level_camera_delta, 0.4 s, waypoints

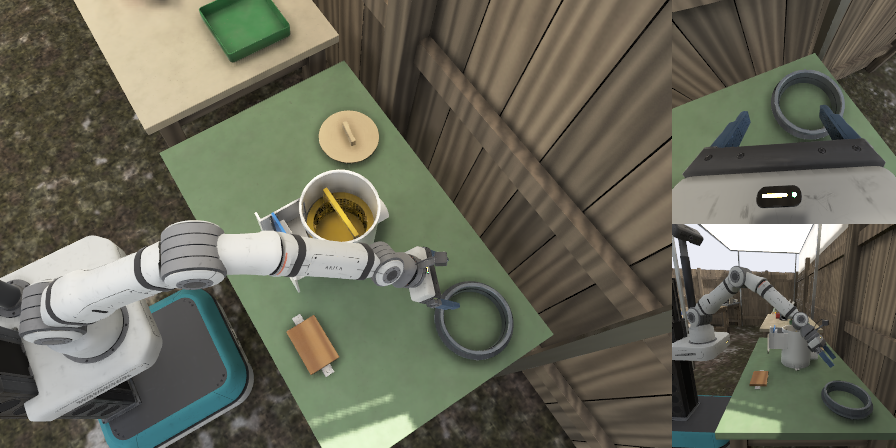R 252 1095 288, 73 69 1, 12 -11 -99, 101. Camera 1237, 0 93 36, 100 0 0

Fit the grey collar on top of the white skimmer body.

R548562513517488482500
